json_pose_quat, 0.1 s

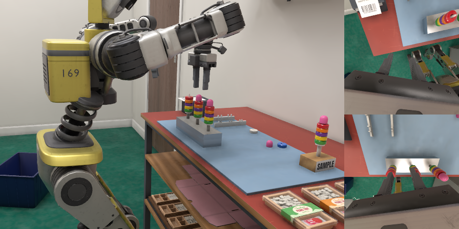R 423 60 190, 1 0 -100, 16 -99 1, 44. L 331 277 206, 16 -9 -98, -49 -87 0, 44. Base. Camera -208 -993 386, 43 87 -25, 90 -43 4
{"right": {"position": [0.423, 0.060, 0.190], "rotation": [0.002, 0.997, 0.079, 0.005], "gripper": 0.044}, "left": {"position": [0.331, 0.277, 0.206], "rotation": [0.024, 0.964, -0.250, 0.088], "gripper": 0.044}, "base": [0.000, 0.000, 0.000]}

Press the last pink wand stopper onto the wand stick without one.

{"right": {"position": [0.449, 0.020, 0.170], "rotation": [0.000, 1.000, 0.004, 0.001]}, "left": {"position": [0.331, 0.276, 0.205], "rotation": [0.024, 0.964, -0.250, 0.087]}}
